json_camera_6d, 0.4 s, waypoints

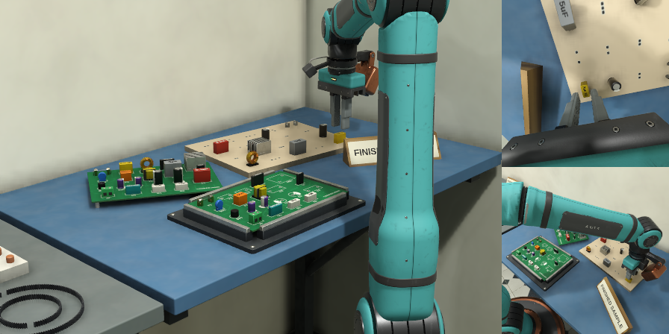R 209 -104 1948, 1 94 33, -61 -25 75, 21. Base. Camera 601, -1 -95 -33
{"arm": {"position": [0.209, -0.104, 1.948], "rotation": [-0.789, 0.210, -0.577, -0.614, -0.251, 0.748], "gripper": 0.021}, "base": [0.000, 0.000, 0.000]}

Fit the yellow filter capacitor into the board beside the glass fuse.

{"arm": {"position": [0.208, -0.078, 1.957], "rotation": [-0.794, 0.207, -0.571, -0.607, -0.252, 0.753], "gripper": 0.021}, "base": [0.000, 0.000, 0.000]}
